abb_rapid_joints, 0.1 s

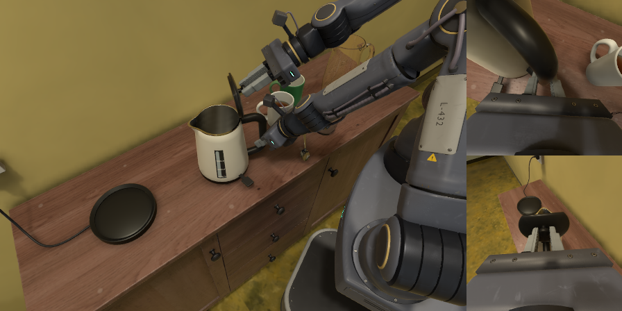R joints -12 16 10 119 60 3 92, 492 -8 1087, 62 56 -55, 68 -74 0, 22. L joints 104 -64 133 115 140 3 84, 460 -41 885, 61 -6 -79, -9 -100 1, 24. Torso joints 519. Camera 211 463 1498, 37 -52 -77, -85 -53 -5
T_ROB_R: MoveAbsJ [-12.1,15.6,10.4,118.6,60.1,3.1,91.8], vmax, fine, tool0;
T_ROB_R: g_MoveTo 22.1;
T_ROB_L: MoveAbsJ [103.9,-64.0,133.5,115.5,140.3,3.3,84.0], vmax, fine, tool0;
T_ROB_L: g_MoveTo 23.7;
Set_torso [518.7];

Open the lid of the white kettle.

T_ROB_R: MoveAbsJ [2.2,16.4,25.9,120.0,63.7,-0.2,85.9], vmax, fine, tool0;
T_ROB_R: g_MoveTo 0.0;
T_ROB_L: MoveAbsJ [103.3,-64.4,133.1,115.5,140.4,3.5,83.9], vmax, fine, tool0;
T_ROB_L: g_MoveTo 0.0;
